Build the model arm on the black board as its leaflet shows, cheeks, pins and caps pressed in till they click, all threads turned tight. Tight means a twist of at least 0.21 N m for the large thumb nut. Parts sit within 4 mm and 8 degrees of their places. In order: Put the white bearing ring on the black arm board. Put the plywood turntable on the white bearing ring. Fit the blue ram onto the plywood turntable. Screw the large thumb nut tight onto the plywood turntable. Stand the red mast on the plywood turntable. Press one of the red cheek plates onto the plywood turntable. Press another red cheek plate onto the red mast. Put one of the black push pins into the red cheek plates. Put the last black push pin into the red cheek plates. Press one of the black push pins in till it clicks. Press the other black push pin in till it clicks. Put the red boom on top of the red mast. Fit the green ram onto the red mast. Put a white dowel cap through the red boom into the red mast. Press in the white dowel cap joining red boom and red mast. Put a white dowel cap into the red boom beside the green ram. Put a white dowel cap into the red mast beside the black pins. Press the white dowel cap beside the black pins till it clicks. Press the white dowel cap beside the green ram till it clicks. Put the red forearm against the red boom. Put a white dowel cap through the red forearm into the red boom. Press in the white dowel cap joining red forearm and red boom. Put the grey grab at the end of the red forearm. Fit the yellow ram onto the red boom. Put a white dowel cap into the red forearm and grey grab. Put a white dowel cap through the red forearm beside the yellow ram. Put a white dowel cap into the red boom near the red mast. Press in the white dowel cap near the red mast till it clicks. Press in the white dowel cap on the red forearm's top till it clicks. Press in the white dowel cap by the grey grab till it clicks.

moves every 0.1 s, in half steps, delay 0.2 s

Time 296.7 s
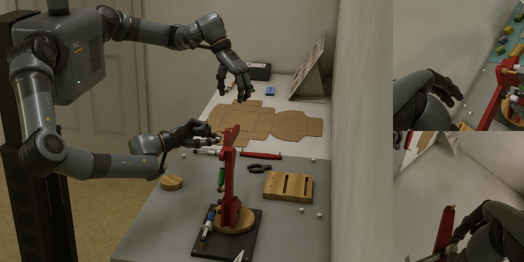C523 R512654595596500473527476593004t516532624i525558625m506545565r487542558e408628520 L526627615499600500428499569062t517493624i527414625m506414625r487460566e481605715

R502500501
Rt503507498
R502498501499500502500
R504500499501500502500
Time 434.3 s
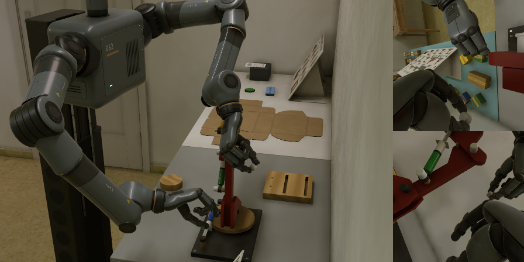C523 R506687537568571483572439533012t516527623i525567625m506544575r487540567e413599501 L528649545574562474557462573003t516467624i525441625m506456568r487459561e528570652

L398480561479498460500r500499498e502530494
L411490579481496465500i499508497m500500498e499530489
L423496594484492470500e495530482
L439502605486490471500e499534483
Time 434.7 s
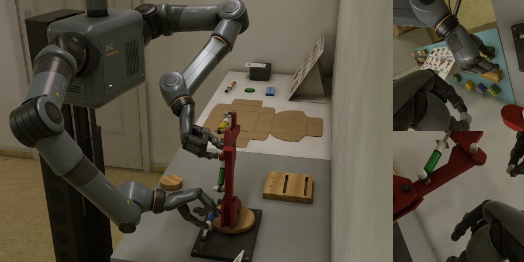C523 R506687537568571483572439533012t516527623i525567625m506544575r487540567e413599501 L506643557588533467545458579002t517467624i525441625m506456566r487458559e529576650

L453506611490492472500e498534487
L481508603494492471500e497522489
L521508580499492468500e502514507
L547508552504492474500e508514528
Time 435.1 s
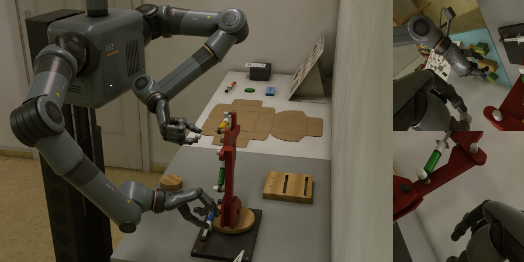C523 R506687537568571483572439533012t516527623i525567625m506544575r487540567e413599501 L496642580595512469533458585002t517467624i525441625m506456566r487458559e528582648

L548506521504494487500e510514541
L535504502t502494498i500507498r500500499e510516543
L518502497t502495499i500505499m500500501r500501500e506516529
Lm500500502r500501501e504510516
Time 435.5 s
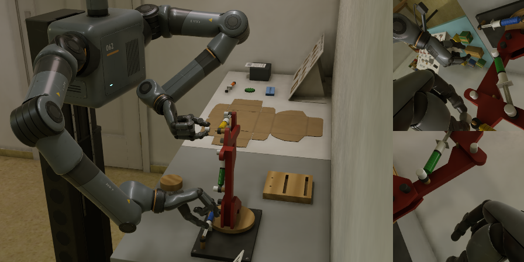C523 R506687537568571483572439533012t516527623i525567625m506544575r487540567e413599501 L504643586596501472525453585002t517467624i525441625m506456566r487458559e530583654

Lt501495499r500501502
Lm500500502r500500502
hold
L502500501
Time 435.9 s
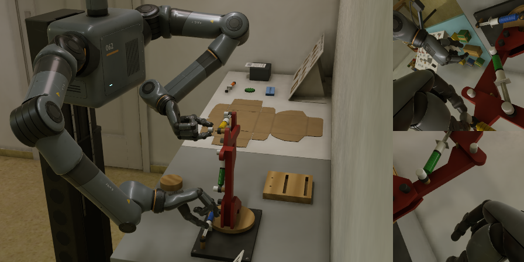C523 R506687537568571483572439533012t516527623i525567625m506544575r487540567e414599501 L506643586596501473524453585003t517467624i525440626m506456568r487459560e531586658

hold
hold
L502498499
L505498497501500504500
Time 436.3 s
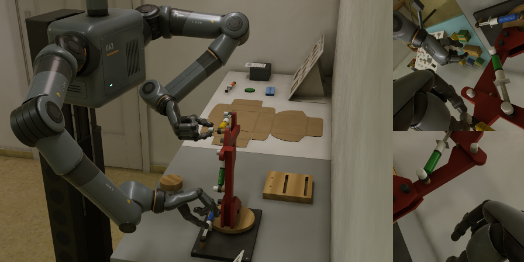C523 R506687537568571483572439533012t516527623i525567625m506544575r487540567e413599501 L506643586596501473524453585003t517467624i525440626m506456568r487458560e531586658

L507498498
L506498500
L504500499
L505500497
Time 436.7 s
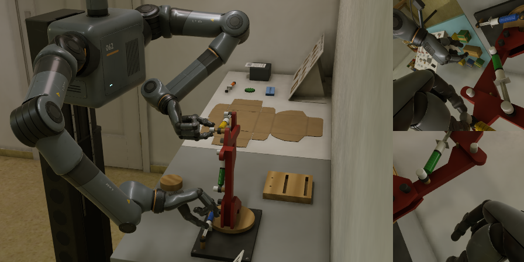C523 R506687537568571483572439533012t516527623i525567625m506544575r487540567e413599501 L507643585596503473525453585003t517467624i525440626m506456568r487458560e531585660

L505500497
L504500499
L504500499
L504500499
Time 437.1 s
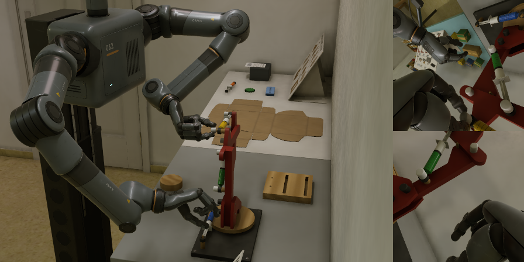C523 R506687537568571483572439533012t516527623i525567625m506544575r487540567e413599501 L508643585596503473525453585003t517467624i525440626m506456568r487458560e531584660

hold
L502500501
hold
hold
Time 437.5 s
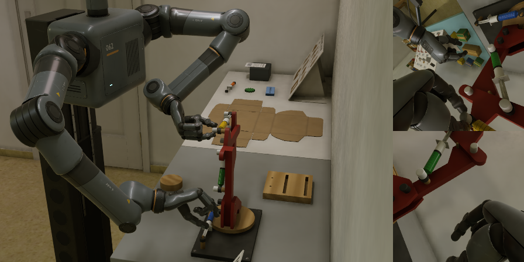C523 R506687537568571483572439533012t516527623i525567625m506544575r487540567e413599501 L509643585596503473525453585003t517467624i525440626m506456568r487458560e531584661

Lt501496499i500505498
Lt500499500i500502500
Lt500501500i500499500
Lt500501500i500499500
Lt500502500i500498500
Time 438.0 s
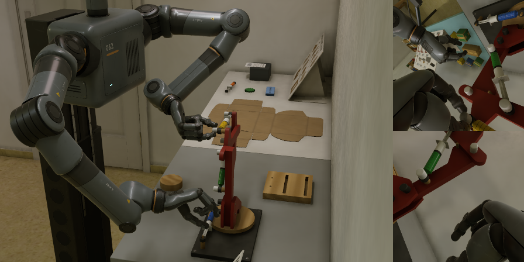C523 R506687537568571483572439533012t516527623i525567625m506544575r487540567e413599501 L509643585596503473525453585003t517468624i525440626m506456568r487458560e531584661

Lt500502500i500497500
Lt500505500i500494500m500500501r500500501
Lt500503500i500496500m500500503r500501503
Li500498499m500500505r500501504
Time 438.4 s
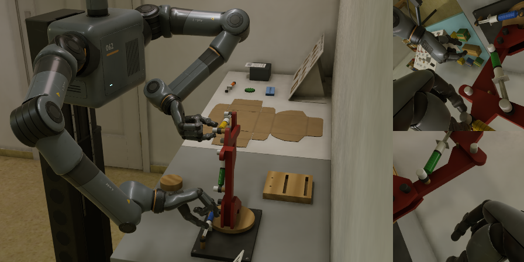C523 R506687537568571483572439533012t516527623i525567625m506544575r487540567e413599501 L509643585596503473525453585007t517470624i525438626m506456568r487458560e531584661

Lr500501504
Lm500500503r500500503
Lm500500502r500500502
hold
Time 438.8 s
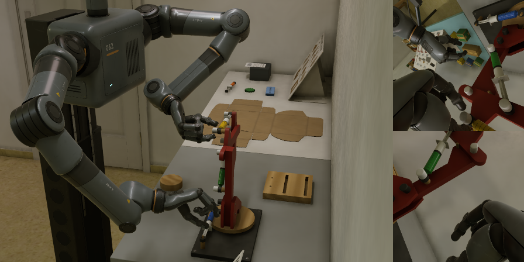C523 R506687537568571483572439533012t516527623i525567625m506544575r487540567e413599501 L509643585596503473525453585011t517473624i525435625m506456573r487460565e531584661

hold
L479498506t500504499i500496500
L455498509502500501500t500510499i501490500
L439496500510502507500t500515500i501485500
L434492482522502515500t500518500i501483500
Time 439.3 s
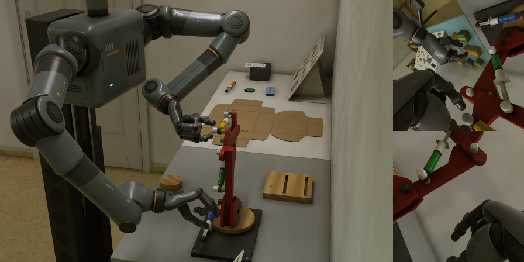C523 R506687537568571483572439533012t516527623i525567625m506544575r487540567e413599501 L506643586596503473525453585014t516475624i525432625m506456575r487460566e531585660

L445488441533500521500i501487500e485504441
L460484406540500527500t500508500
L475480396541502538500
L493478408538506547500
